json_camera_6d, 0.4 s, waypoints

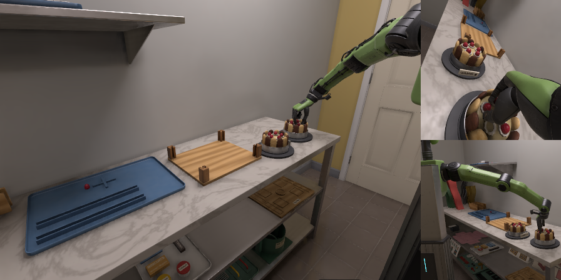R 511 -99 1236, 2 92 39, -100 3 -2, 11, tips 15 28 125, 16 66 126, 7 42 72, -10 40 66. Base. Camera 1323, -3 -92 -39
{"arm": {"position": [0.511, -0.099, 1.236], "rotation": [0.035, 0.392, -0.919, -0.999, 0.034, -0.023], "gripper": 0.011, "thumb": [0.015, 0.028, 0.125], "index": [0.016, 0.066, 0.126], "middle": [0.007, 0.042, 0.072], "ring": [-0.010, 0.040, 0.066]}, "base": [0.000, 0.000, 0.000]}

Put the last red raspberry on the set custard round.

{"arm": {"position": [0.511, -0.114, 1.229], "rotation": [0.035, 0.392, -0.919, -0.999, 0.034, -0.023], "gripper": 0.011, "thumb": [0.015, 0.028, 0.125], "index": [0.015, 0.065, 0.126], "middle": [0.006, 0.043, 0.074], "ring": [-0.010, 0.040, 0.066]}, "base": [0.000, 0.000, 0.000]}
